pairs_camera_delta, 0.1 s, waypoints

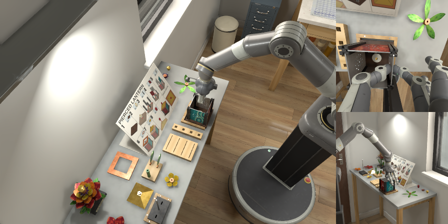R 199 -84 1439, 7 45 89, 37 -84 40, 0, tips 0 -13 175, 30 95 176, 0 10 178, -30 95 176. Base. Camera 2154, -3 -55 -84

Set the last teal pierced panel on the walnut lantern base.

position x=+0 y=+1 z=+1 grip=+3 thumb thumb_x=+0 thumb_y=-3 thumb_z=+0 index index_x=+0 index_y=+0 index_z=+0 middle middle_x=+0 middle_y=+2 middle_z=+0 ring ring_x=+0 ring_y=+0 ring_z=+0 | base forward=+0 left=+0 turn_left=+0.0
